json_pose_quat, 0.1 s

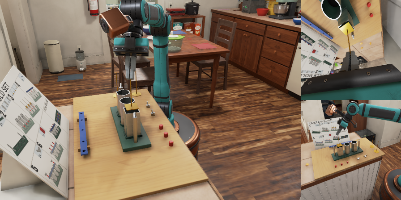R 817 -160 257, 57 -6 -82, 10 99 0, 3. Base. Camera 1549 -106 537, -89 1 -45, 2 100 -1
{"arm": {"position": [0.817, -0.160, 0.257], "rotation": [0.297, 0.048, 0.953, -0.016], "gripper": 0.003}, "base": [0.000, 0.000, 0.000]}

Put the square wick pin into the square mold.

{"arm": {"position": [0.818, -0.160, 0.254], "rotation": [0.298, 0.047, 0.953, -0.017], "gripper": 0.000}}
